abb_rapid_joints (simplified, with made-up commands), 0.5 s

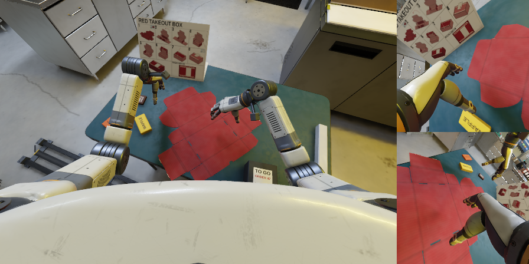R joints 21 20 -20 96 57 -87 -52, 498 -125 863, 0 0 -100, 20 98 0, 96, tips 15 -12 123, 21 106 124, 4 106 125, -13 107 122, -28 104 102. L joints 32 10 -13 82 15 -84 3, 632 197 882, -17 3 -99, -97 15 17, 96, tips 15 12 123, 21 -105 124, 4 -106 125, -13 -107 122, -28 -104 102. Torso joints 765. Base. Head 0 62. Camera 114 0 1457, 47 0 -88, 0 -100 0
T_ROB_R: MoveAbsJ [20.9,20.1,-19.5,96.4,56.6,-87.1,-52.1], v10, fine, tool0;
T_ROB_R: g_MoveTo 96.0;
T_ROB_R: Set_thumb [15.1,-12.0,123.1];
T_ROB_R: Set_index [21.1,105.5,124.3];
T_ROB_R: Set_middle [4.0,106.2,125.3];
T_ROB_R: Set_ring [-12.5,106.6,121.6];
T_ROB_R: Set_little [-28.1,104.3,102.2];
T_ROB_L: MoveAbsJ [32.4,10.0,-12.9,81.8,14.8,-84.5,3.2], v10, fine, tool0;
T_ROB_L: g_MoveTo 96.0;
T_ROB_L: Set_thumb [15.1,11.9,123.1];
T_ROB_L: Set_index [21.1,-105.4,124.3];
T_ROB_L: Set_middle [4.0,-106.1,125.3];
T_ROB_L: Set_ring [-12.5,-106.7,121.6];
T_ROB_L: Set_little [-28.1,-104.3,102.3];
Set_torso [765.0];
Set_base [0.0,0.0,0.0];
Set_head [-0.1,62.0];

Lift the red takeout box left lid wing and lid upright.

T_ROB_R: MoveAbsJ [17.5,15.8,-27.0,90.1,54.2,-80.8,-62.0], v200, fine, tool0;
T_ROB_R: g_MoveTo 83.7;
T_ROB_R: Set_thumb [15.3,-1.8,125.6];
T_ROB_R: Set_index [21.0,98.2,125.8];
T_ROB_R: Set_middle [4.0,99.9,125.3];
T_ROB_R: Set_ring [-12.4,98.7,121.7];
T_ROB_R: Set_little [-28.1,100.1,105.0];
T_ROB_L: MoveAbsJ [37.7,10.9,-17.7,71.3,17.1,-82.8,7.5], v100, fine, tool0;
T_ROB_L: g_MoveTo 56.7;
T_ROB_L: Set_thumb [15.3,-12.4,124.4];
T_ROB_L: Set_index [21.0,-80.4,125.6];
T_ROB_L: Set_middle [4.1,-81.8,125.3];
T_ROB_L: Set_ring [-12.4,-82.0,121.6];
T_ROB_L: Set_little [-27.5,-82.2,109.5];
Set_base [0.1,0.1,0.0];
